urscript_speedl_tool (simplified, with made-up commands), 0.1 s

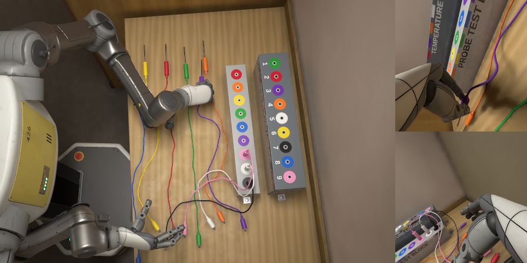R -103 1247 59, 56 50 66, 76 0 -65, 104, tips 9 -10 133, 25 112 135, 7 113 135, -11 113 131. L 7 1386 504, 3 77 63, -100 5 -1, 2, tips 16 -37 135, 18 -63 136, 7 -47 71, -11 -44 62. Base. Camera 1460, -1 97 24, 100 1 0

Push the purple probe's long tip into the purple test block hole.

right: speedl(in_tool([0.000, 0.000, 0.000, 0.00, 0.00, 0.00]), a=5)
right: rq_move(0)
right: set_thumb([0.000, 0.000, 0.000])
right: set_index([0.000, 0.000, 0.000])
right: set_middle([0.000, 0.000, 0.000])
right: set_ring([0.000, 0.000, 0.000])
left: speedl(in_tool([-0.007, -0.051, -0.127, 0.00, 0.61, -0.43]), a=5)
left: rq_move(255)
left: set_thumb([0.008, -0.031, -0.016])
left: set_index([0.002, 0.029, -0.017])
left: set_middle([0.000, -0.010, -0.010])
left: set_ring([0.000, 0.000, 0.000])
set_base([0.000, 0.000, 0.00])
